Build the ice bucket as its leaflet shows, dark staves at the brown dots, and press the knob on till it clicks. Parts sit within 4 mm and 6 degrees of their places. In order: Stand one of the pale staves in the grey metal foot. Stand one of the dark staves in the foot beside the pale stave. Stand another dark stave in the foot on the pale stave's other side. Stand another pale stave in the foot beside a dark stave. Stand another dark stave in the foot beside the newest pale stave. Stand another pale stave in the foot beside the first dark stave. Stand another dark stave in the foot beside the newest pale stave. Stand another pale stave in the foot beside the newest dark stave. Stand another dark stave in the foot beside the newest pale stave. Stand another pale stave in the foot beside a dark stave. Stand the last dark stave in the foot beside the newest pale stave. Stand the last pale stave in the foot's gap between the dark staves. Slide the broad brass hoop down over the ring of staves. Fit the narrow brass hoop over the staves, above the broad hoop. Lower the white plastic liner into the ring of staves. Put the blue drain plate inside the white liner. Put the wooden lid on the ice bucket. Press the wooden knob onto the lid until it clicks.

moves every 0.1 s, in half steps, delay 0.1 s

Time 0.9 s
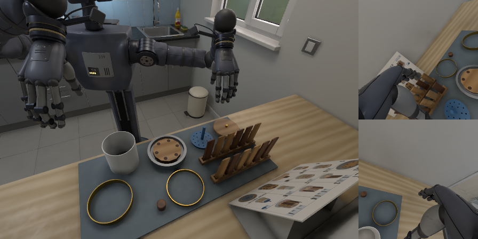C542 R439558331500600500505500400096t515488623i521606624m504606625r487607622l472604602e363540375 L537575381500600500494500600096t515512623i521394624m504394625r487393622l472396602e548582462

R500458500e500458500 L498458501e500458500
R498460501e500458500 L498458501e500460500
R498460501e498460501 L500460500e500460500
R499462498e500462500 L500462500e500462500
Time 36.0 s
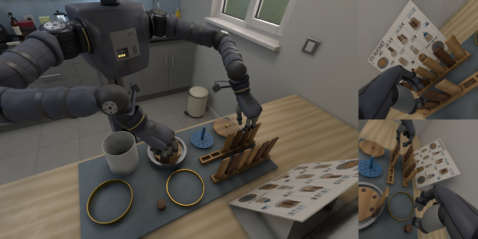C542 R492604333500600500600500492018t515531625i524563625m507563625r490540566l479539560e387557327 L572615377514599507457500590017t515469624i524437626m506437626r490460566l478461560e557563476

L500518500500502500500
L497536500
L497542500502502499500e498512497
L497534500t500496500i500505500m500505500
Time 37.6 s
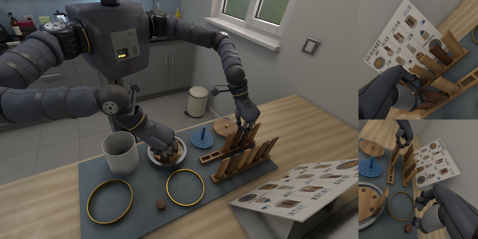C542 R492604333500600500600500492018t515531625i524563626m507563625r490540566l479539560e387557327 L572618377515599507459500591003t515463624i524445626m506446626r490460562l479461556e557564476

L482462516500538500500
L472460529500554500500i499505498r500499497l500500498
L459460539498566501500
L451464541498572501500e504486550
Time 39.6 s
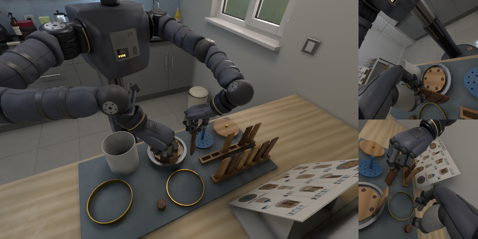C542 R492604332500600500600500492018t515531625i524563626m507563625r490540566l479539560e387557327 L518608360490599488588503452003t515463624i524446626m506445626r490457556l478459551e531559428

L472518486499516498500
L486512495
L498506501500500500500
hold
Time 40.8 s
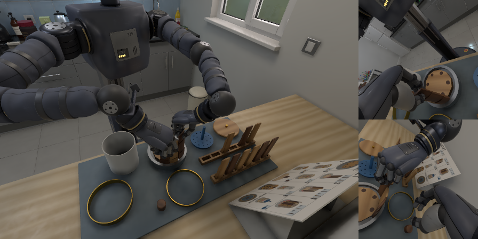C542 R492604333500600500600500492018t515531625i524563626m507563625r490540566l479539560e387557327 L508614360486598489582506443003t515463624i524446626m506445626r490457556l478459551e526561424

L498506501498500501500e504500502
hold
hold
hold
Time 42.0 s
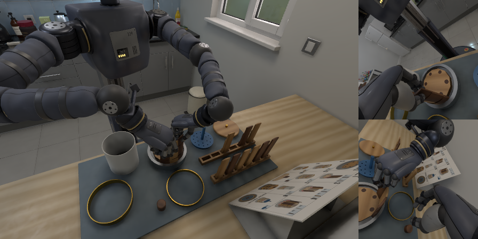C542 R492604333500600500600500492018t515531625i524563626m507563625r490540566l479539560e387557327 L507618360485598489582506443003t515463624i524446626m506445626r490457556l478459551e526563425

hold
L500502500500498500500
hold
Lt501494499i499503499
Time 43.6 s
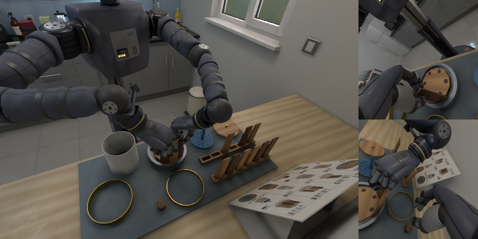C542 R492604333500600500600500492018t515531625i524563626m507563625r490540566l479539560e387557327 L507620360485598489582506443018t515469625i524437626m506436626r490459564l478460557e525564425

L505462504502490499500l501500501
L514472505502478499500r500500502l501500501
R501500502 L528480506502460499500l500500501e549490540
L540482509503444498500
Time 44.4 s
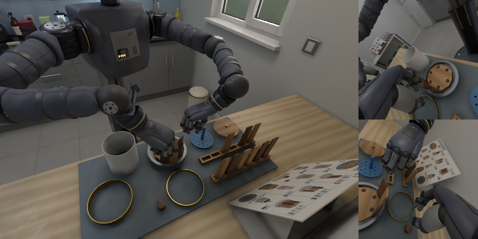C542 R492604333500600500600500492018t515531625i524563625m507563625r490540566l479539560e387557327 L520609363495599487600505502018t515469625i524437626m506436626r490459566l479461560e543560442

L554486511504426499500
L554488511503426500500
L554488511504426502500e529476564
L555488513505428504500e523468556
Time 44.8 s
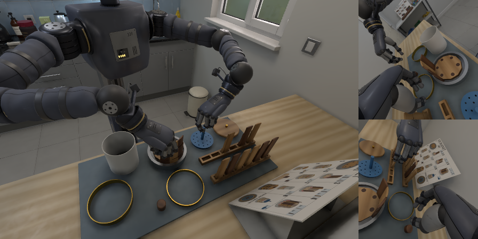C542 R492604333500600500600500492018t515531625i524563625m507563625r490540566l479539560e387557327 L532607366502599490584504554018t515469625i524437626m506436626r490459566l479461560e552557457

L557490512504428502500e518468549
L556492510504426502500e514466545
L556492510504426505500e509460538
L554492511504428505500
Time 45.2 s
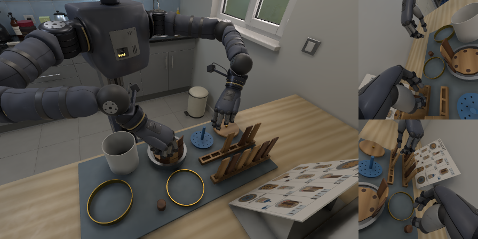C542 R492604333500600500600500492018t515531625i524563626m507563625r490540566l479539560e387557327 L543605368505600495549502587018t515469625i524437626m506436626r490459566l479461560e556550469

L555498513504428505500
L554504511501426504500
L547518509501428504500
L536528507501436504500
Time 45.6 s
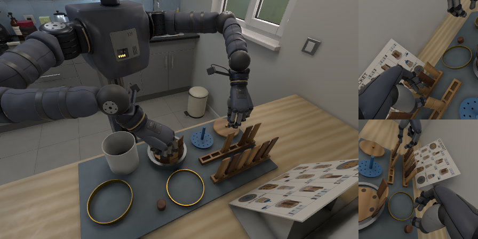C542 R492604333500600500600500492018t515531625i524563626m507563625r490540566l479539560e388557327 L556605371502600499490501599018t515469625i524437626m506436626r490459566l479461560e557542474

L522540503501450504500e497500487
L511542501501466502500
L504532499500482500500
L500518500
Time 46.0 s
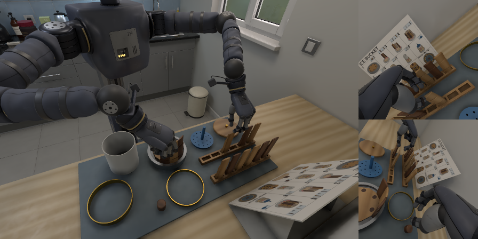C542 R492604333500600500600500492018t515531625i524563625m507563625r490540566l479539560e388557327 L561613371500600500459500591018t515469625i524437626m506436626r490459566l479461560e557542472

L498506501500498500500
hold
L500500500
L500500500
L500504500
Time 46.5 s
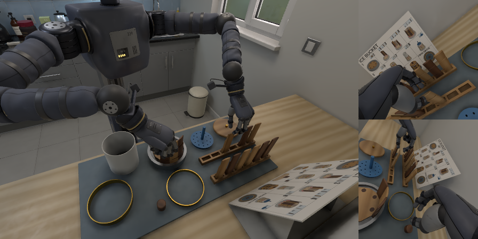C542 R492604333500600500600500492018t515531625i524563625m507563625r490540566l479539560e388557327 L561614371500600500457500590018t515469625i524437626m506436626r490459566l479461560e557543471

L500518500
L500536500
L500542500500502500500
L500536500t500495500i500505500m500505500
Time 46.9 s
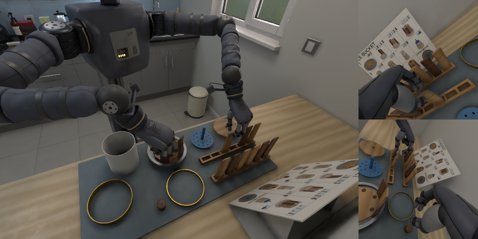C542 R492604333500600500600500492018t515531625i524563626m507563625r490540566l479539560e388557327 L561620371500600500457500590018t515469625i524437626m506436626r490459566l479461560e557545470

L500522500i500506500m500506500
Lt500495500i500506500m500506500
Lt500495500i499507500m500506500
Lt500495500i499506500m500506500
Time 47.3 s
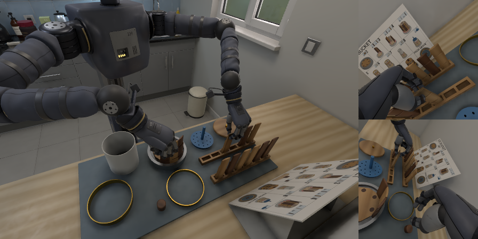C542 R492604333500600500600500492018t515531625i524563626m507563625r490540566l479539560e388557327 L561624371500600500458500591007t515464625i524443626m506442626r490459566l479461560e557548470

Lt500499500i500507499m500507499
L501500502t500495498i499503498m500502498r500500499
Lt501489496i499503498m499503497r500500497l501500497
L500498500
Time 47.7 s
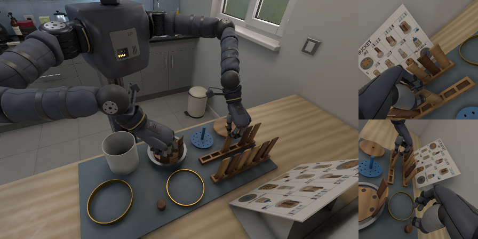C542 R492604333500600500600500492018t515531625i524563626m507563625r490540566l479539560e388557327 L561623371500600500458500591004t515465625i524446626m507446626r490459566l479461560e557548470

L500478500t501489497i499504499m499505498r500500497e500482503
L498460501500502500500i499506498m500505498r500500497l501500497
L498456501500508500500
L494462499500520500500r500500497
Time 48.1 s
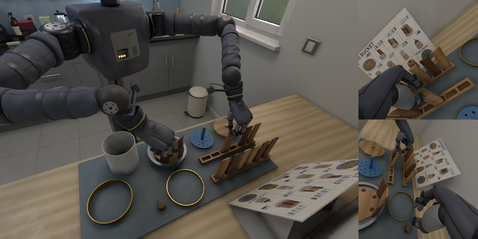C542 R492604333500600500600500492018t515531625i524563626m507563625r490540566l479539560e388557327 L561618372500600500459500591003t515463625i524445626m506445626r490459562l479461556e557546470

L483464498500540500500r500500497l500500498
L472464496500556500500
L461466495500566500500r500499497l500499498
L448472495498572501500
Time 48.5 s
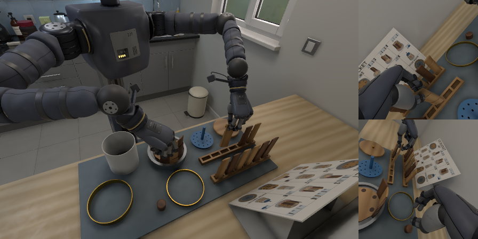C542 R492604333500600500600500492018t515531625i524563626m507563625r490540566l479539560e388557327 L556610371500600500490500600003t515463625i524446626m506445626r491460559l479461553e557543473

L442480494498574501500
L441484495498574501500r499499499l500499499e495528474
L439488494500576500500e491522462
L439488494500576500500e487520457
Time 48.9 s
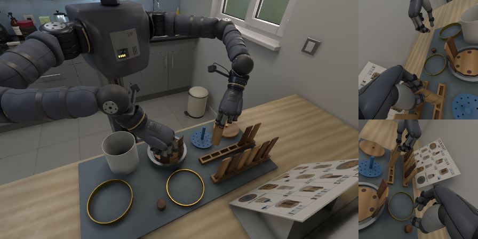C542 R492604333500600500600500492018t515531625i524563626m507563625r490540566l479539560e387557327 L544606370499600499544501590003t515463625i524446626m506445626r490458557l479459552e557549470

Re500494500 L438490495498574501500r500499499l500499499e485520448
L439490497498574501500e479516440
L439494497498574501500e474514437
L439500497500574500500e467512432
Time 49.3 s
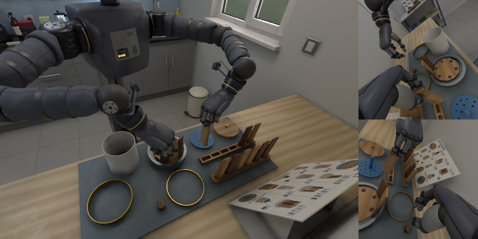C542 R492604333500600500600500492018t515531625i524563626m507563625r490540566l479539560e388556327 L531604369498600499585502553003t515463625i524446626m506445626r490457556l478458551e553552459

L444510496500572500500e462508425
L449520494501566502500
L462530497501552502500
L474532500500536500500
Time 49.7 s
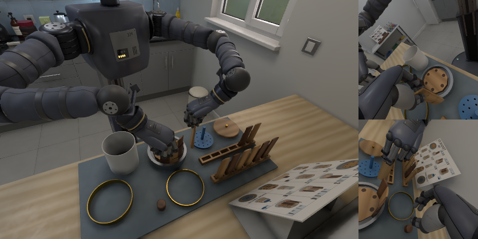C542 R492604333500600500600500492018t515531625i524563626m507563625r490540566l479539560e388556327 L520606368497600500600503509003t515463625i524446626m506445626r490457556l478458551e546555444

L488526501500518500500
L494516502500506500500
hold
hold
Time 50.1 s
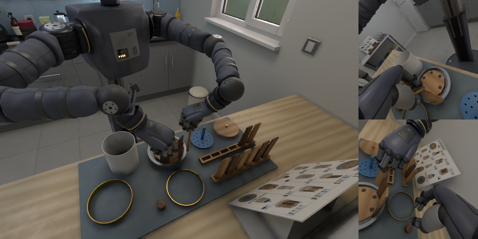C542 R492604333500600500600500492018t515531625i524563626m507563625r490540566l479539560e388556327 L516612368497600500600503492003t515463625i524446626m506445626r490457556l478458551e542558439

L500500500
hold
L498500501
L487504503500498497500
L474510502500496497500
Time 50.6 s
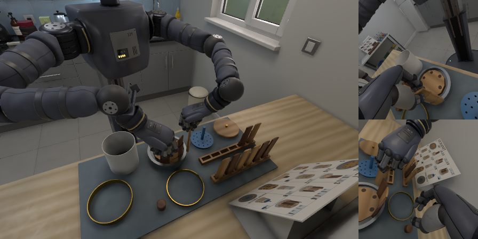C542 R492604333500600500600500492018t515531625i524563626m507563625r490540566l479539560e388556327 L516612368497600500600503492003t515463625i524446626m506445626r490457556l478458551e542558440

L471510502
L478508502499498498500
L486508501499498498500
L493510501
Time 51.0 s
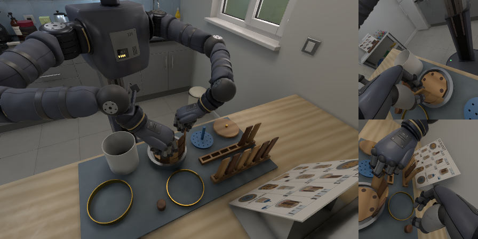C542 R492604333500600500600500492018t515531625i524563625m507563625r490540566l479539560e388556327 L511614368499600500600501494003t515463625i524446626m506445626r490457556l478458551e542559440

hold
Lt502489497i499505499
hold
hold
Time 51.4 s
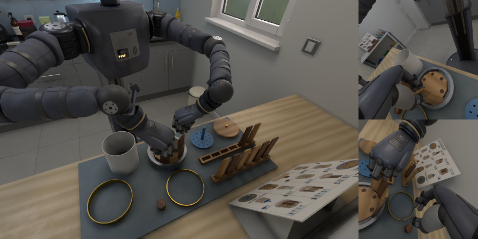C542 R492604333500600500600500492018t515531625i524563626m507563625r490540566l479539560e388556327 L510615368499600500600501495003t515463625i524445626m506445626r490457556l478458551e542560440

L500500500501502502500
L501504502503504500500
L500510500
L500516500
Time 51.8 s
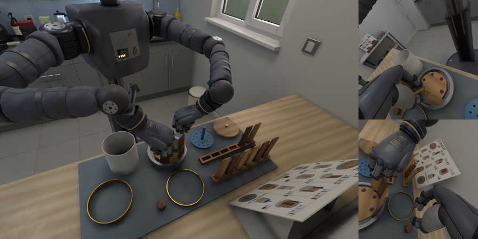C542 R492604333500600500600500492018t515531625i524563625m507563625r490540566l479539560e388556327 L510615368499600501600501493002t515463625i524445626m506445626r490457556l478458551e542560440

L500524500
L501532502e497508500
L501524502
hold
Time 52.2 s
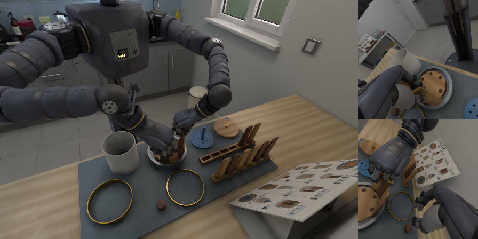C542 R491604333500600500600500492018t515531625i524563626m507563625r490540566l479539560e388556327 L510619368499600501600501493002t516463625i524445626m506445626r490457556l478458551e541562439

hold
hold
L501498502
L503494500501500502500
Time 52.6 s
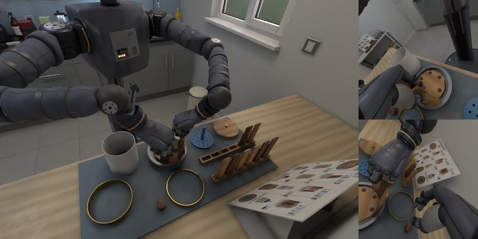C542 R491604333500600500600500492018t515531625i524563626m507563625r490540566l479539560e388556327 L510620368499600501600501493002t516462625i524445626m506445626r490457556l478458551e541562439

L502494503502502506500
L501498504501504512500
hold
hold
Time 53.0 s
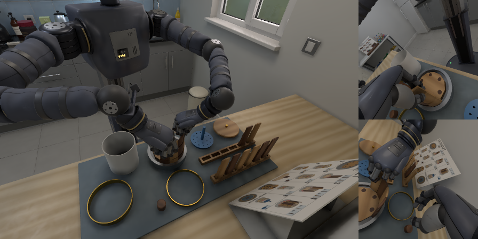C542 R492604333500600500600500492018t515531625i524563625m507563625r490540566l479539560e388556327 L510620369494600502599507491002t516462625i524445626m506445626r490457556l478458551e541563439

L498500501
hold
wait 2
L501498502
L501498502500498497500t500490496i498506497m500504498
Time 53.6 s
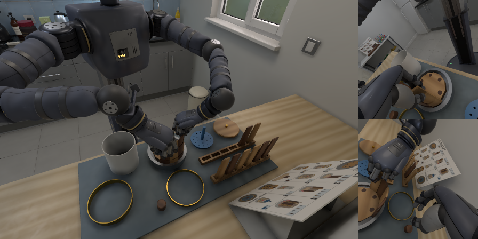C542 R492604333500600500600500492018t515531625i524563626m507563625r490540566l479539560e388556327 L510620369494600502599507491002t516462625i524445626m506445626r490457556l478458551e540563439

L501506502
L500516500
L500524500
L501532502
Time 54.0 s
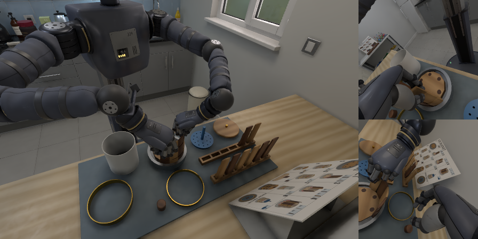C542 R491604333500600500600500492018t515531625i524563626m507563625r490540566l479539560e388556327 L510621369495600502600505492002t515462624i524446625m507445626r490457556l478458551e540564439

L501528502
Lt502492498m499507497
hold
hold
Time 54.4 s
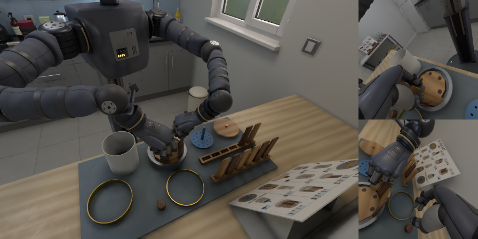C542 R491604333500600500600500492018t515531625i524563625m507563625r490540566l479539560e387556327 L509622368495600501600505492002t513460623i524444626m507443626r490457556l478458551e540565439

L506506505
L506492508500500500500
L505490506494498502500
L502488506488496504500
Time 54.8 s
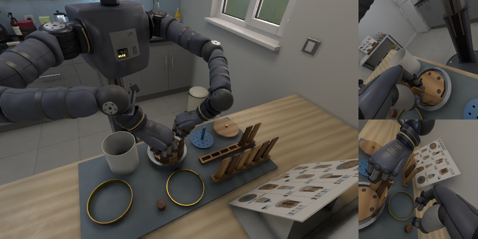C542 R492604333500600500600500492018t515531625i524563626m507563625r490540566l479539560e387556327 L510621369495600501600505492002t513462624i524445626m507444626r490457556l478458551e541565440

L501492507488496504500i499505498m499505498
L501496507490498503500
L500500503494498502500e509498511
hold
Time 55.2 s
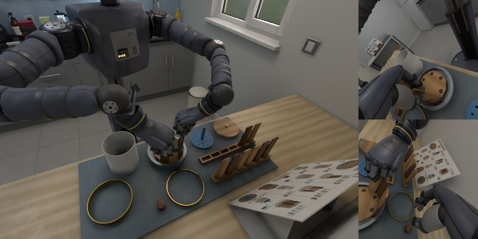C542 R492604333500600500600500492018t515531625i524563625m507563625r490540566l479539560e388556327 L511620370493599492600507494002t513462624i524445625m506444626r490457556l478458551e544565445

hold
L500500500
hold
L500498503498496497500
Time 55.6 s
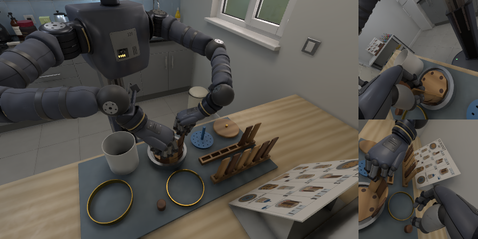C542 R492604333500600500600500492018t515531625i524563626m507563625r490540566l479539560e388556327 L511620370492599492600507495002t513462624i524445625m506444626r490457556l478458551e545565446

L497496502495492491500
L495496504494492489500t501490497i499504499
L495498504494494492500
L498500501496496495500
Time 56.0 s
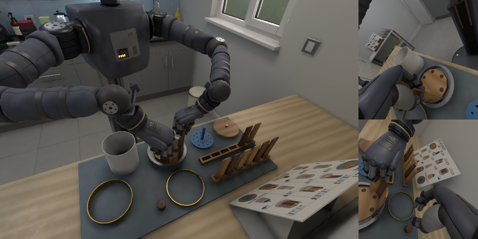C542 R492604333500600500600500492018t515531625i524563626m507563625r490540566l479539560e387556327 L510620370498599489600501499002t513462624i524445626m506444626r490457556l478458551e547563448

L500500500
hold
hold
L500502500
L500504500502502499500
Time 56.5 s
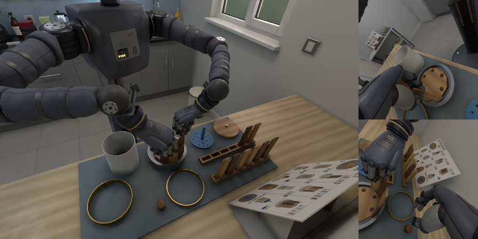C542 R492604333500600500600500492018t515531625i524563626m507563625r490540566l479539560e388556327 L510620370500599488600500501002t513462624i524445626m506444626r490457556l478458551e547563449

L500508500504504499500
L500510500
L500512500
L500512500
